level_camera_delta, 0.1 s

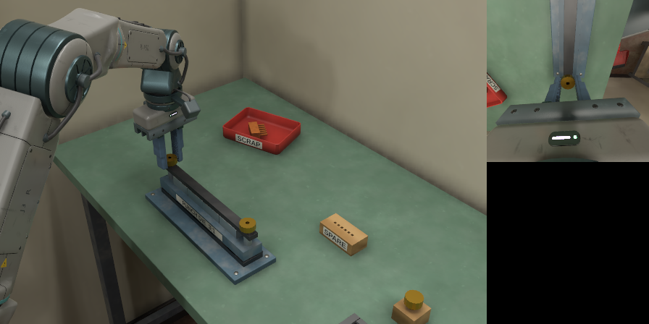R -154 639 941, 0 100 -1, -71 -1 -70, 27. Camera 730, -1 57 82, 100 2 0

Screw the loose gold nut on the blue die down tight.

R500500500499557499474
